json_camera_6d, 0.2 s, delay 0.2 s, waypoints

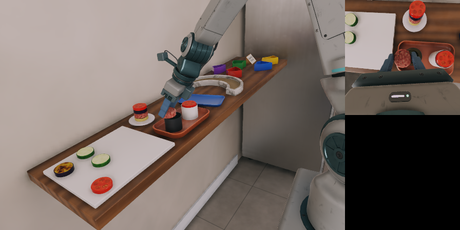R -17 -18 796, -37 71 60, 47 -42 78, 50. Camera 414, -10 -90 -43
{"arm": {"position": [-0.017, -0.018, 0.796], "rotation": [-0.801, -0.570, 0.182, 0.472, -0.416, 0.777], "gripper": 0.050}}

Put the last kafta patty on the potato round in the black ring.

{"arm": {"position": [0.001, -0.019, 0.796], "rotation": [-0.789, -0.580, 0.205, 0.501, -0.412, 0.761], "gripper": 0.049}}
